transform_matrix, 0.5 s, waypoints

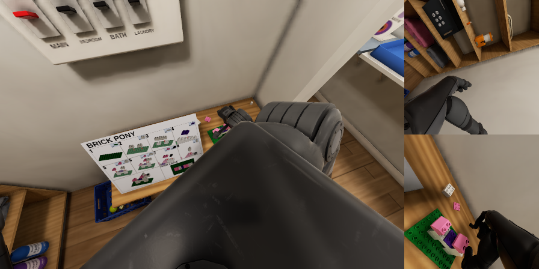R 230 -415 836, -8 -36 -93, 98 -22 1, 28, tips 16 17 107, 16 77 108, 7 44 73, -10 41 64, -22 40 58. L 533 357 1128, 97 -21 14, -25 -88 40, 96, tips 15 12 123, 21 -106 124, 4 -106 125, -13 -107 122, -28 -104 102. Base. Head -44 62. Camera 37 -44 1437, 34 -33 -88, -69 -72 0
right matrix: 0.205 0.976 -0.076 0.230 0.907 -0.219 -0.361 -0.415 -0.369 0.005 -0.929 0.836; gripper: 0.028; thumb: 0.016 0.017 0.107; index: 0.016 0.077 0.108; middle: 0.007 0.044 0.073; ring: -0.010 0.041 0.064; little: -0.022 0.040 0.058
left matrix: -0.036 -0.247 0.968 0.533 0.419 -0.883 -0.210 0.357 0.907 0.398 0.136 1.128; gripper: 0.096; thumb: 0.015 0.012 0.123; index: 0.021 -0.106 0.124; middle: 0.004 -0.106 0.125; ring: -0.013 -0.107 0.122; little: -0.028 -0.104 0.102
base: 0.000 0.000 0.000
head: -0.768 1.081

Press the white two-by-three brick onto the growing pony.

right matrix: -0.383 0.915 0.129 0.300 0.856 0.404 -0.321 -0.390 -0.346 -0.013 -0.938 0.846; middle: 0.007 0.044 0.074; ring: -0.010 0.040 0.066; little: -0.021 0.039 0.059
left matrix: -0.035 -0.246 0.969 0.533 0.419 -0.884 -0.210 0.356 0.907 0.398 0.134 1.128
head: -0.766 1.080
